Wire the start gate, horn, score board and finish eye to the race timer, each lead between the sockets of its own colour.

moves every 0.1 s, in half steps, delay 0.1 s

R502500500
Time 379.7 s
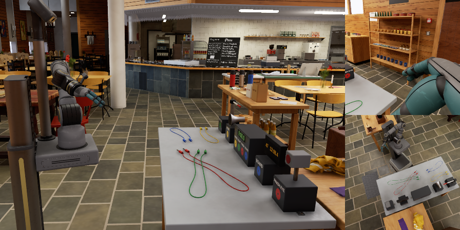C513 R430557550574567509533476409080t513490603i518589604m503590605e357531641

Rm500499500
Ri498500500m500484499
Ri496500500m500463488
Ri496500500m501453468
Ri497500500m502466463
hold
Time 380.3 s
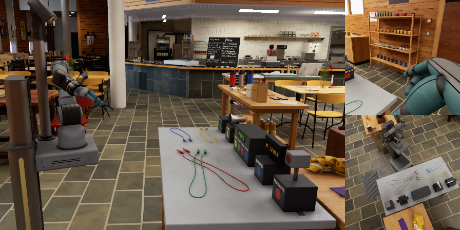C513 R430557550574567509533475409062t513490603i514589604m504540577e357531642

hold
Rm500499494
hold
R502500498m500500497
R503502495502502502500
R500506490501506506500e501496494
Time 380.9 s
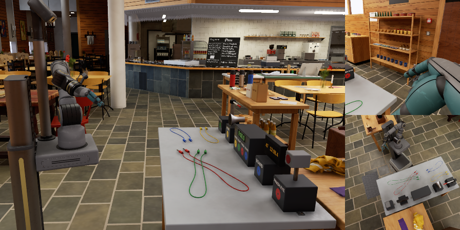C513 R430557550574567509533475409060t513489603i513589604m505537563e357531641

R498510481502510511500e500494492
R495514474503516513500e498494489
R495514466503520517500e499492485
R493512456498526518500e500488482
R493504447494530519500e501486478
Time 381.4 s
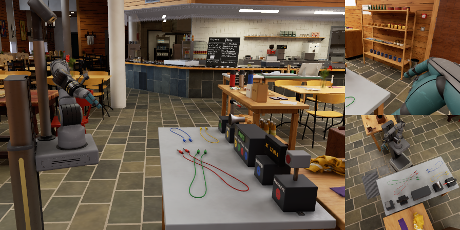C513 R429559546569572504527479406060t513489603i513589604m505537562e357529639

R496494440486532516500e501484476
R504478435479532512500e504484472
R514460433472530506500e505482468
R530440437464524498500e507482467
R550422447457514489500e508480465
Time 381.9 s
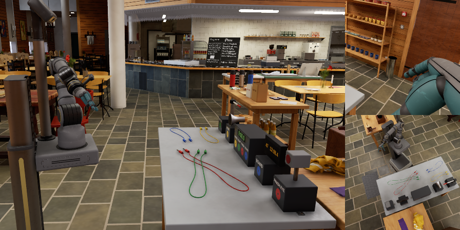C513 R428557533561577482509471405060t513489603i513589604m505537562e358526633

R575406465453500482500e510480463
R601414495452480484500
R615464537459458501500
R615526576464440523500e468494440
R607578605467430540500e457500432
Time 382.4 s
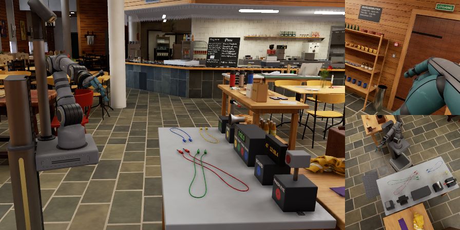C513 R444543530568566467514444418060t513489603i513589604m505537562e357523625

R600608628467422550500e457502423
R595622647464416552500e461502414
R598612672474410537500e478498410
R603592706494406519500e502492413
R598576740516402512500e523486419
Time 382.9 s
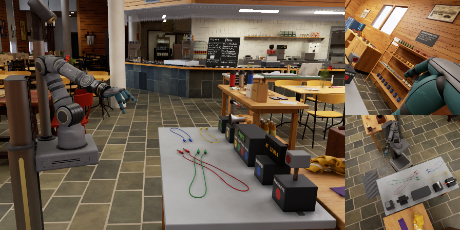C513 R463562556560579486566441453060t513489603i513589604m505537562e351522610

R574570759534404513500e539484431
R536572763542406523500e547484444
R498576749542412535500e552486458
R466578726537420545500e552486468
R442576696530430551500e550488476
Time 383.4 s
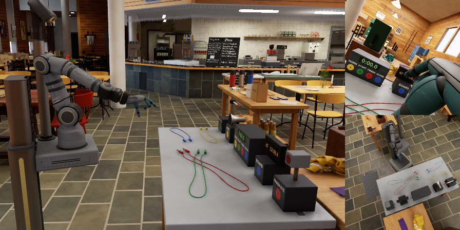C513 R473577607542583537590457492060t513489603i513589604m505537562e360520599

R429572663521440554500e545490483
R423564631514450550500e539492490
R427556601508460547500e534494493
R435544574504468540500e527496498
R448534552502476531500e523496499
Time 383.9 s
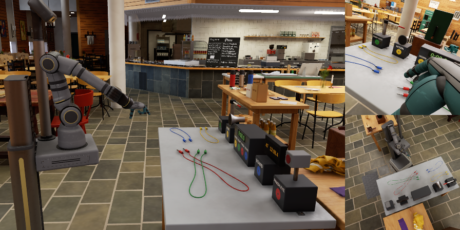C513 R458590637497583555597488523060t513489603i513589604m505537562e367518596

R465522531500484520500e515498499
R480512516499492512500
R492506507
hold
hold
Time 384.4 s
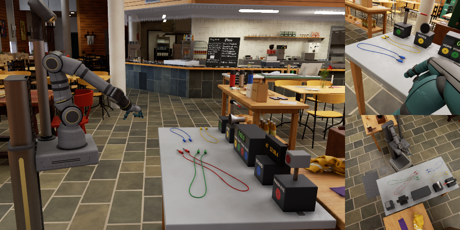C513 R451594642482582554595500532060t513489603i513589604m505537562e369518596

hold
hold
hold
R504498499
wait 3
R502500500
B505500496
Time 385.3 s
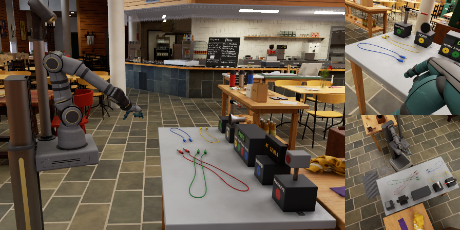C513 R452593642482582554595500532060t513489603i513589604m505537562e369518596

B516499489
B529497480
B541496472
B550495464
B558493459
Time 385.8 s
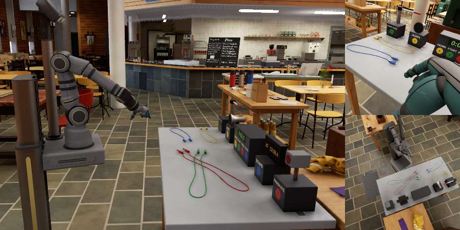C513 R467593640486582555597500525060t513489603i513589604m505537562e385518601

B562492456
B564492455
B562493455
B558494458
B552495463
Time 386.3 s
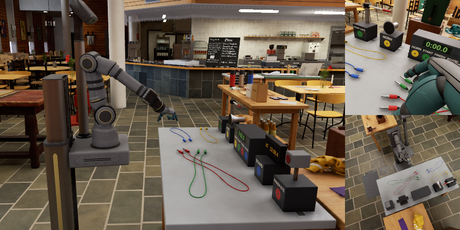C513 R505594630495582557600500509060t513489603i513589604m505537562e417518605

B543496470
B531497478
B517498487
hold
hold
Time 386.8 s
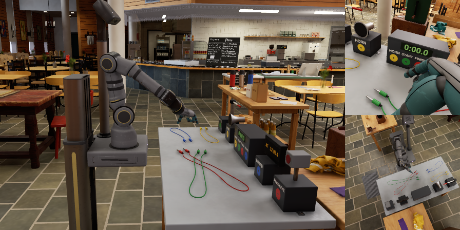C513 R524594623500582557600500500060t513489603i513589604m505537562e431518605

hold
hold
hold
R510510501508500501500t500504501i500496501
R519522504516502500500t500510501i500491501
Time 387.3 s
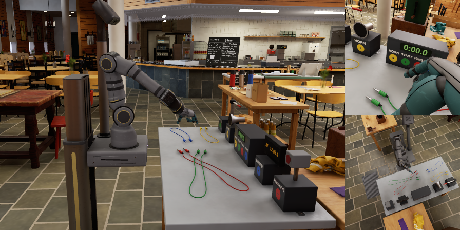C513 R523594623500582557600500501060t513490603i513589604m505537562e431518605

R533540509528504501500t500512501i500487501
R546556513534506500500t500513500i500487500
R556566514534508498500t500512500i500488500
R562570513528508497500t500512500i500488500
R564570515518508496500t500513500i500488500
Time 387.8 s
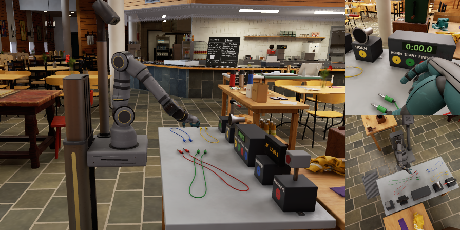C513 R531602626501570572600501498032t513508605i513569605m505537562e454517609

R562570517508508497500t500511500i500495500
R562570519496508498500t500507500i500495500
R561570522484508502500t500502500
R559566524474508503500t500504499i500494499
R555560522466508502500t501519494i502480494m500500498
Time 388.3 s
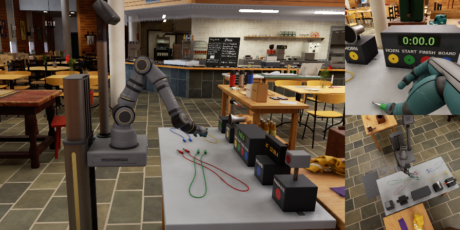C513 R543616629505569572600500494016t513519605i513559605m505537562e473524616

R544548519466506502500t500506499i500494499m500500499
R532534515472506503500t499495501i499506501m500500501
R519520508482504502500
Rm500500501
hold
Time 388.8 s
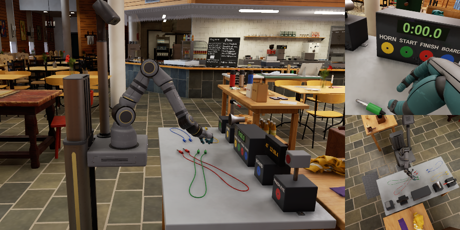C513 R550624632506581558599500490012t512522604i513557605m505537563e476526621

R502500500
hold
hold
R501512508
R500528520
R500550536500502500500
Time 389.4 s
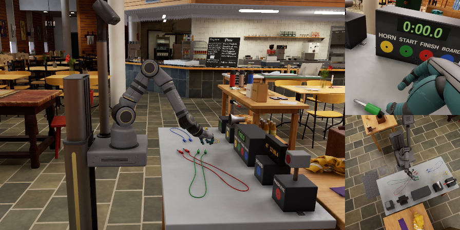C513 R550625633506582557599500489014t512520604i513558605m505537563e477527621

R499566546498504500500
R499570542
R497566532e537542542
R500552520
R501536510
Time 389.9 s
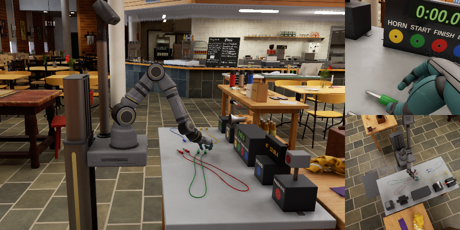C513 R550637640507582557599500488014t512520604i513558605m505537563e484534629

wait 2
Rt500499500
Ri500500501
Rt499499501
Rt500506499i501496499m500500499
Rt500514497i501488497m500500497
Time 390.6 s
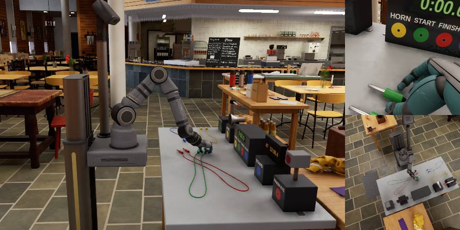C513 R550640641507582557599500488013t514521604i513557605m505536562e485535630

Rt500513497i501488497
R500500500t499505499i500496499m500500497
Rt498497501i499505501m500500497
Rt498496501
Rm500500499
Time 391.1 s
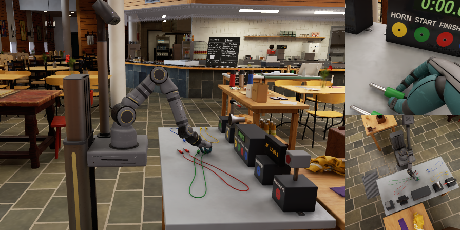C513 R550640641507582557599500488005t514527603i513553604m505537558e485535630

Rt499494501i500504501m500500502
hold
R500500498
Rt499502500i500499500m500500502
Rt499508498i500492498m500500501
Rt500515496i502486496m500500498
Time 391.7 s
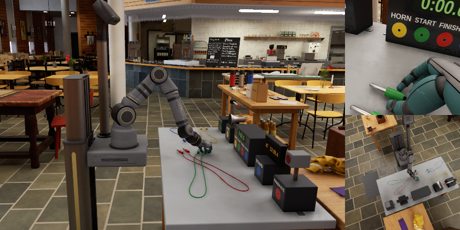C513 R550640641507582557599500488009t514524604i513555605m505536560e485535630

Rt501518494i503483494
Rt501512496i502489496m500500497
Rt500506499i500495499m500500497
Rt499504499i499497499
Rt500504499m500500497
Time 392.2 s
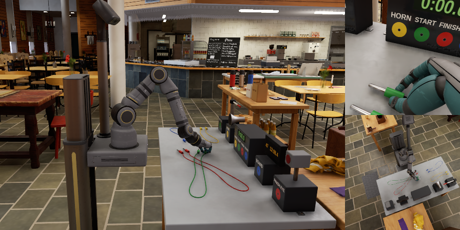C513 R550640641507582557599500488002t514529603i514551604m505537556e485535630

Rt500506499i500494499
hold
Rt500507498i501493498m500501499
Rt501509497i502491497
Rt501511496i502489496m500501499
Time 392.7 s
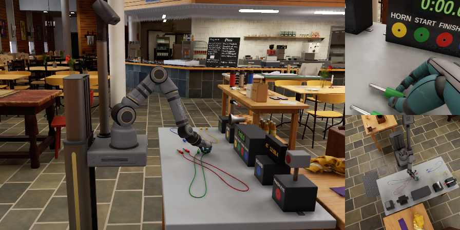C513 R550640641507582557599500488002t514529604i513551605m506537553e485535630

Rt501513495i502488495
Rt500510496i501489496
R502496500t500508497i501492497
R502490500t500505498i501495498
R502476500
R502460500500504500500
